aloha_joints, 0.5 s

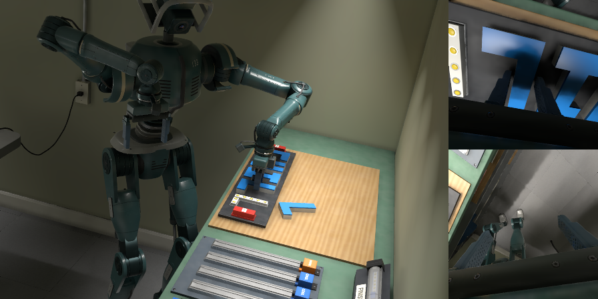R joints -30 133 38 110 -56 78 -138, 406 -264 288, 0 0 -100, 0 -100 0, 110. L joints 73 51 -91 114 -105 82 -76, 393 203 44, -2 1 -100, -65 76 2, 39. Torso joints 450. Base. Camera 1728 -979 977, -72 55 -42, 55 82 12
[1.274, 0.898, -1.593, 1.994, -1.836, 1.433, -1.321, 0.36, -0.526, 2.317, 0.667, 1.927, -0.975, 1.363, -2.415, 1.00, 0.450, 0.000, 0.000, 0.000]

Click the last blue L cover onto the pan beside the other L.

[1.315, 0.882, -1.542, 1.862, -1.771, 1.465, -1.343, 0.36, -0.526, 2.316, 0.667, 1.927, -0.975, 1.363, -2.415, 1.00, 0.450, 0.000, 0.000, 0.000]
